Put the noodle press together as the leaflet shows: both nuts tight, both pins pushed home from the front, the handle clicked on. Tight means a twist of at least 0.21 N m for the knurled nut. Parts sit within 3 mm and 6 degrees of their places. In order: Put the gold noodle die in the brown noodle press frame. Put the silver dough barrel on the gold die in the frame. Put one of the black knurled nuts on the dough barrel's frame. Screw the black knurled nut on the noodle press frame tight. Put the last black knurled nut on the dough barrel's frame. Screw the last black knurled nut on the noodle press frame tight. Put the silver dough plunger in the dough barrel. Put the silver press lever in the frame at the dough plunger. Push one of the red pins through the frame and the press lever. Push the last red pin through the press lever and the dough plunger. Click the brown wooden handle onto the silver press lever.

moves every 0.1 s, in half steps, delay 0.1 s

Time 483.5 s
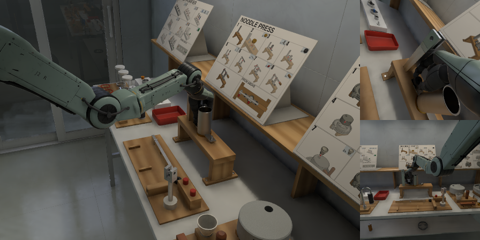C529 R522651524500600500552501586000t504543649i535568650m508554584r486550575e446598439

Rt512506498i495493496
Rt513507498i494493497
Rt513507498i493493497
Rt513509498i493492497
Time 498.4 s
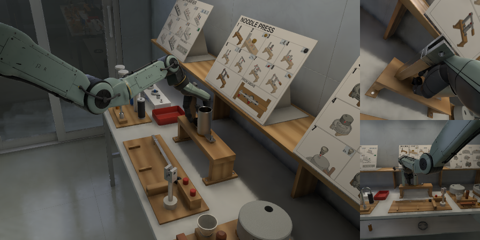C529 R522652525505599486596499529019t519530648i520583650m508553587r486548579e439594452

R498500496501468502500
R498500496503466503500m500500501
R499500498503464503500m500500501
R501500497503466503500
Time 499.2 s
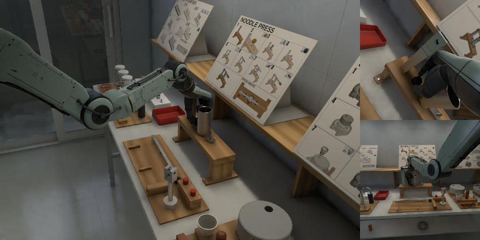C529 R521652524507600493569500572019t519530648i520583650m508552589r486548579e440601442

R502500499506466508500
R501500497506470508500
R502498499504482505500
hold
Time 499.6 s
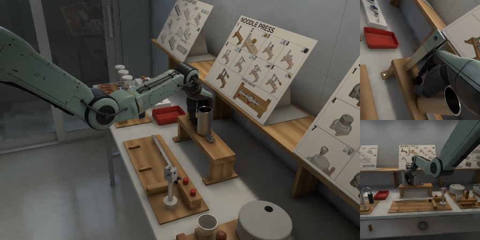C529 R522652524503600498550500586019t519530648i520583650m508552589r486548579e444599439

R500500500501500502500
Rt500501500i500498500
R499500498t500504500i500496500
hold
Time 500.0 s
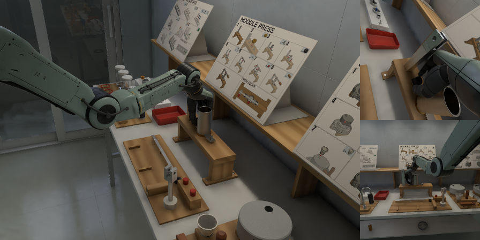C529 R522652524502600499549500587018t519530648i520583650m508552589r486548579e445599439

Rt500504500i500495500
Rt500503500i501495500
Rt500503500
Rt500499500i500498500
Rt501510498i501489497m500500498r500500498
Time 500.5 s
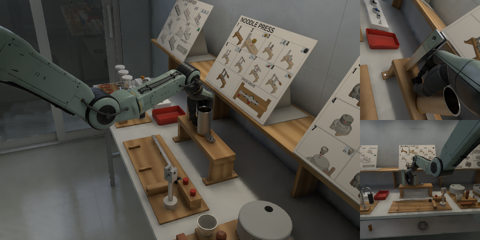C529 R522652524502600499549500587012t519534649i521578651m508552589r486548579e445599439

Rt502520494i503480493m500500496r500500496
Rt502526491i504474490
R500500500499502498500i504475491m500500496r500500496
R500500500498516494500t503525492i504475491m500500496r500500497
R498500501495530493500m500500496r500500497
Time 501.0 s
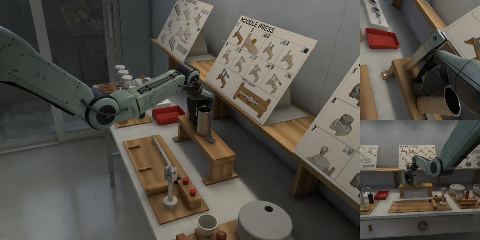C529 R521652524503600498551500586009t519536648i521576650m508552585r486549575e445599439

R498500501495534493500m500500496r500501497
R500500500495534493500m500500496r500501497
R502498499495536493500
R502498499494536496500t507525492m500500497r500501497
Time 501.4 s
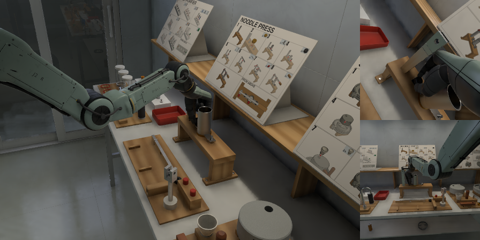C529 R521652524507600494571500570009t516536648i521576650m508553580r486549571e440601441

R500498500494534496500
R498498501496534495500t508523493i503479493m500501497r500501498
R500498500497536497500t510525492i504477492r500502498
R500498500496536500500
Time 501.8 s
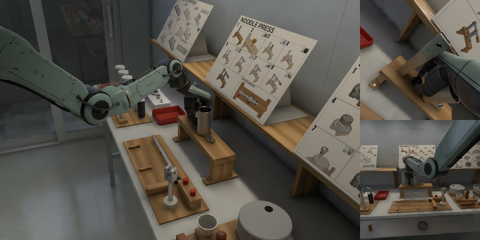C529 R522652524507599489587499548008t514537648i521575649m508553576r486551568e438599446

R499498498497536499500t512525492
R497498499497532499500
R497498499498518501500t514526491
R497498499498506501500
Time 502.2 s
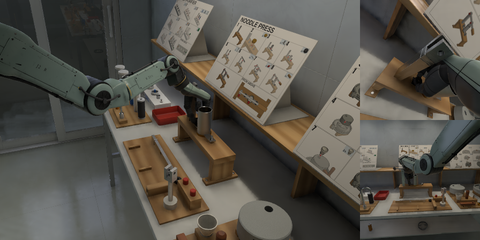C529 R522652524504599486596500527008t513537648i522574649m508554576r486552567e438595451

R497498497
Rt516526491i502479492
hold
Rt517526491
Rt512518495i501485495
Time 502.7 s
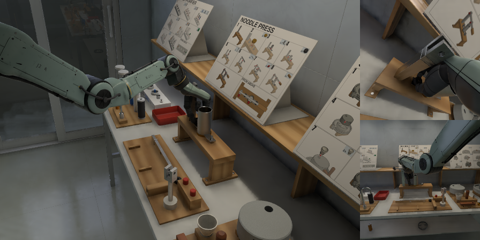C529 R522652524504599486597499526008t513537648i522574649m508554576r486552567e438594452

Rt503505499i500495499
Rt499500500i501500500
Rt500499500i500501500
hold
Rt501499500
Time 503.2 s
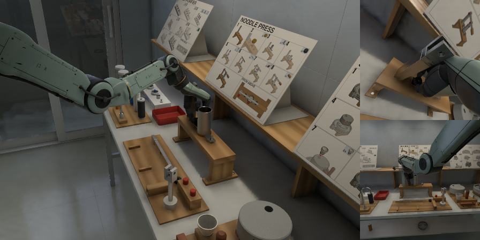C529 R522652524504599486597500526010t512535648i523576650m508554576r486552567e438594452

Rt501496500i500502500
Rt503494500i499505499m500499505r500499502
R499500498t504495501i498506500m500499507r500497509
Rt505497501i498505500m500500507r500497508
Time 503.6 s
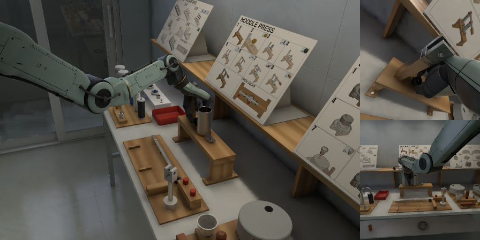C529 R521652524504599485597500525016t514531648i522580649m508553578r486552568e439594452

Ri499501501m500500507r500498512
Rm500500503r500499511
Rt502501500m500500503
Rm500500503r500500506
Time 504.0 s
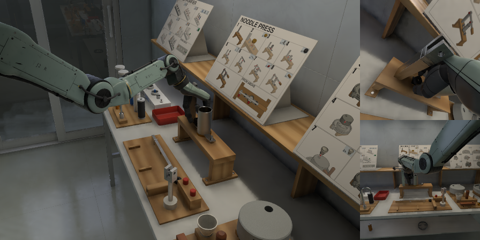C529 R521652524504599485597500525020t518529649i520583650m508552585r486548582e439594452

hold
R500494500m500500503r500500503
R498472501
R491452495t500498500i499501500r500499500
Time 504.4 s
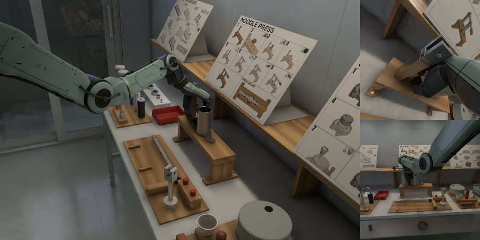C529 R521651524504599485597500525019t520530649i520583650m508552589r486548587e439594452

R470458476500502500500t500497500i499502500r500499498
R450472458500504500500r500500495
R441486438498506501500r501501494
R433504424499506503500r501501494
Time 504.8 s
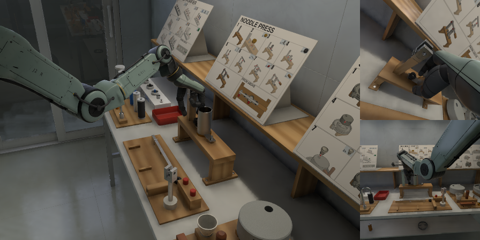C529 R514642519505599485597499524022t519527649i520584650m508552589r486548584e434599449

R432512422499506503500
R432522422498506501500
R438528420
R445532417498504501500
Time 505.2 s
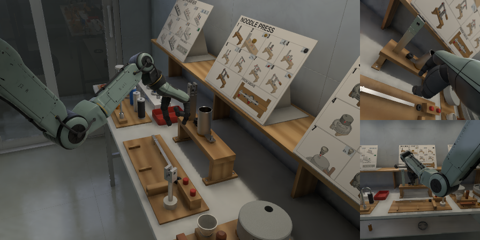C529 R499645502504599485598499521022t519527649i520585650m508552589r487548579e422613434

R456538412497506503500
R468546409497506503500
R487556412498504501500
R509562418498504501500
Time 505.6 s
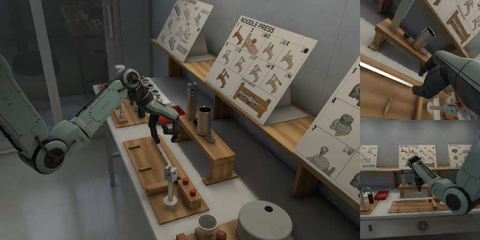C529 R490654482503599484598500517022t519527649i520585650m508552589r487548579e411621418

R529564429498504501500
R546564444497504499500
R550558459497504499500
R542546476
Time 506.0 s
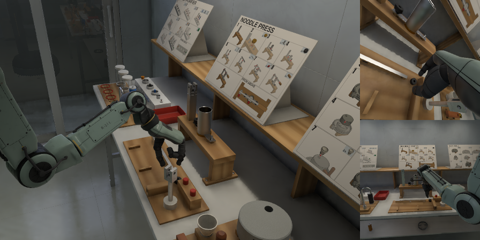C529 R498668468502599483599500515022t519527649i520585650m508552589r487548579e407624408

R527528491499502498500
R510512498
hold
hold
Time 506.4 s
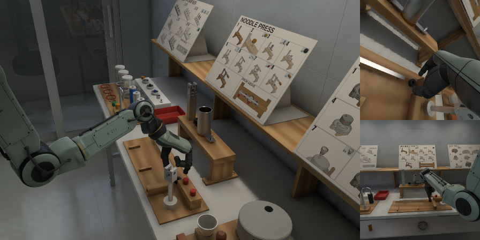C529 R502673466502598483599500513022t519527649i520585650m508552589r487548579e409624408

hold
R500518500
R499536498t500502500i500496500
R501540497t500505500i501493500
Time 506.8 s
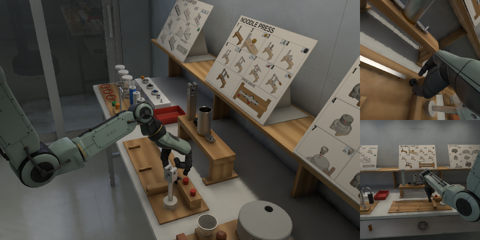C529 R502676465502598482599500513022t519527649i520585650m508552589r487548579e409624408

R501534497t500505500
R499520498t500505500i501493500
R500506500t500504500i501493500
R500500500t500504500i501494500
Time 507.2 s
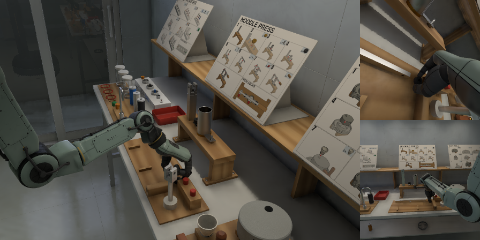C529 R502682465502598483599500513013t520532649i521577651m508552589r487548579e409624408

Rt500501500i500497499
Rt500506499i500494498m500500499r499500499
Rt501511497i502489496m500500496r500500496
Rt501514496i502487496
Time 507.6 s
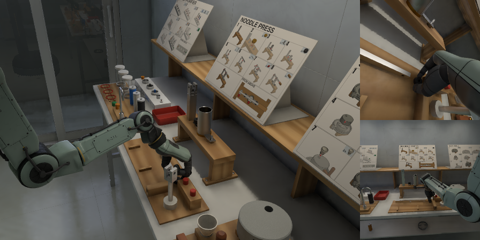C529 R502682465503598483599500513011t520533649i521574650m508553589r487548579e409624408

Rm500500496r500500496
Rt501514496i502487496m500500496r500500497
Rt501513497m500500496r500500497
R500496500m500500496r500501497
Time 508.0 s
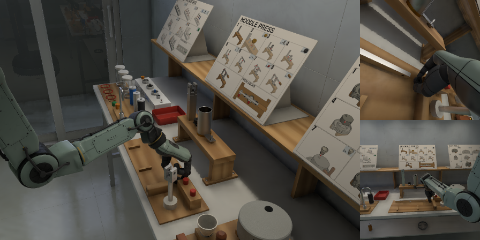C529 R502682465503598483599500513010t520534648i521574650m508553583r487549574e409624408

R503476501m500500496r500501497
R506452504501496502500
R518432516500490500500m500500497r500501497
R529422527500484500500m500501497
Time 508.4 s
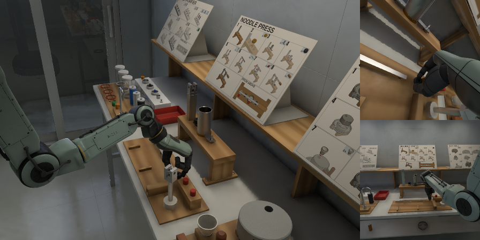C529 R503674466503599483599500516010t520534648i521574650m508553579r487550571e409624408

R540422538500482500500
R549428544500480500500m500501498r500501498
R554434551500480500500
R557438552500482500500
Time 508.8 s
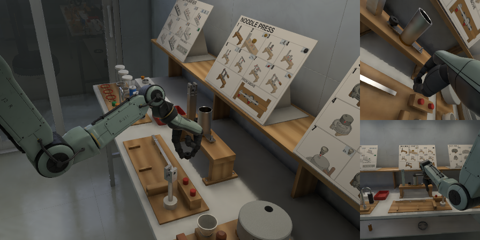C529 R513658475505598484596500530011t520534648i521574650m508554576r487551568e418621414

R559442553500482500500
R560446555500482500500
R560456555500482500500
R557470552502482499500
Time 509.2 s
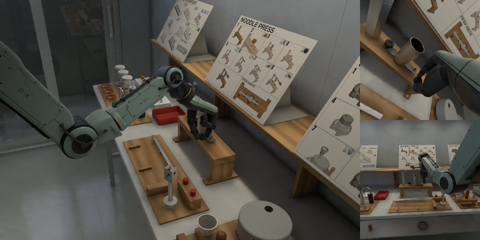C529 R526646487507598484590500543011t520534648i521574650m508554576r487551567e431613425

R542496537502488499500
R521518519502494499500
R507518506
R500508500
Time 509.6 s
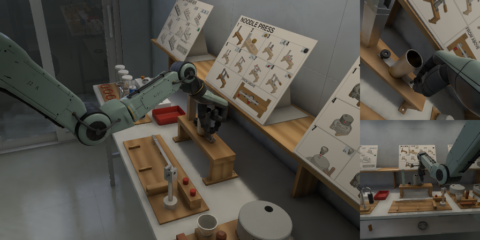C529 R534646494508598484587501550011t520534648i521574650m508554576r487551567e440606431

hold
hold
R503504501
R503508501
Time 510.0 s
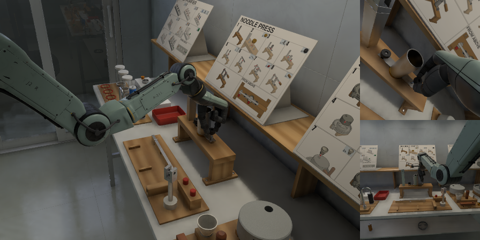C529 R534646494509598485587500550011t520534648i521574650m508554576r487551567e440607431

R503508501
R500506500
R500504500
R500506500
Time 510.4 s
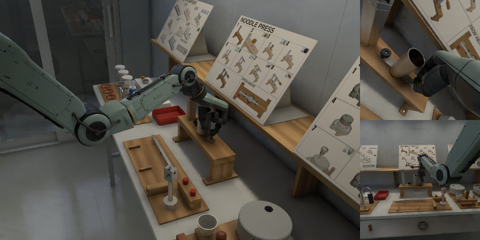C529 R535648494509598485587500550011t520534648i521574650m508554576r487551567e440607431

R500508500
R499508498
hold
R500500500
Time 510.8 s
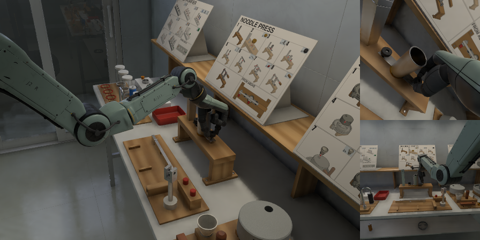C529 R535649494509598485587500550011t520534648i521574650m508554576r487551567e440607430

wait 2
R500506500
R500512500t502514497
hold
R500502500
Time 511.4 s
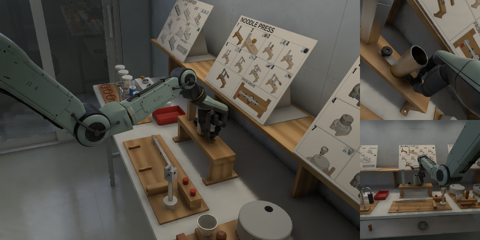C529 R535651494508598485587500550011t520534649i521574650m508554576r487551567e440607430

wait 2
Rt501507498i501493498
Rt500499500i500499500
Ri500501500
hold
Rt500499500i500501500
Ri500501500
Rt500495500i499505500m500500501r500500501
Ri499508500m500500502r500498506
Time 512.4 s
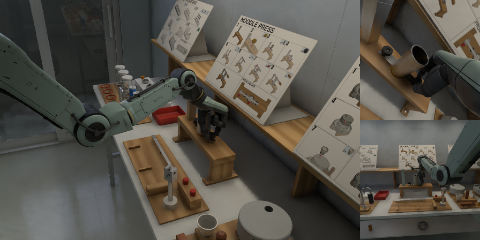C529 R535651494509598485587500550014t520532649i521576650m508554576r487551567e439607430

Rt500497500i499506500m500499508
Rt500501500m500499510r500499506
Rm500498509r500499507
Rm499500506r500499506
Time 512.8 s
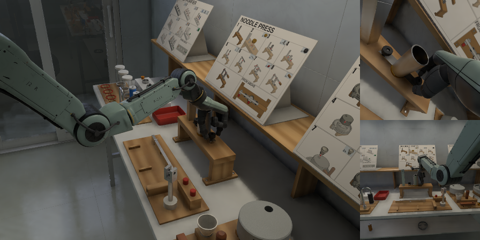C529 R535651494509598485587500550021t520528649i520583650m508553583r487549573e439607430

R500500500501494502500
R499500498503486503500m500501502r500500502
R500498496507478506500
R500498496510472509500m500500501
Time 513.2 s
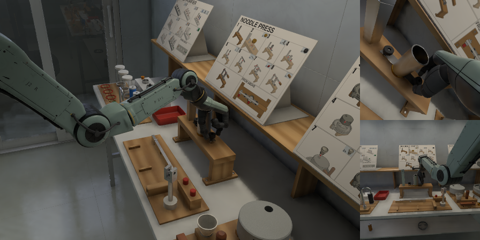C529 R534651494508599486584500554019t520529649i520583650m508553588r487548579e440607429

R502498495513468510500
R502498495513468510500
R501498497511472511500
R499500498508478508500
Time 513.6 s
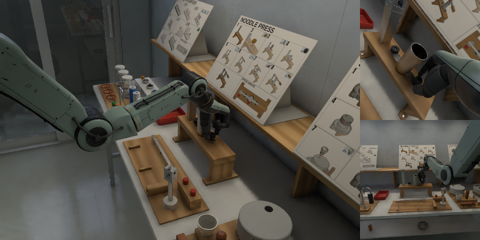C529 R534651493504600496569500572019t520529649i520583650m508553589r487548580e443607425

R499500498506486504500
hold
R502498499
hold
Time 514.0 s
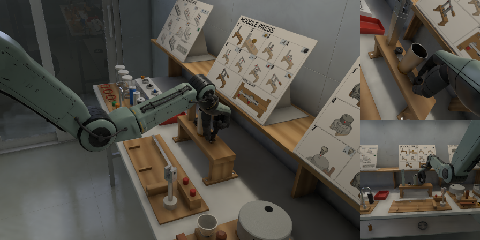C529 R534651493500600500561499579019t520529649i520583650m508553589r487548580e446606424

hold
Rt500504500i500495500
Rt500505500i500493500
Rt499505500
Rt500505500i501493500
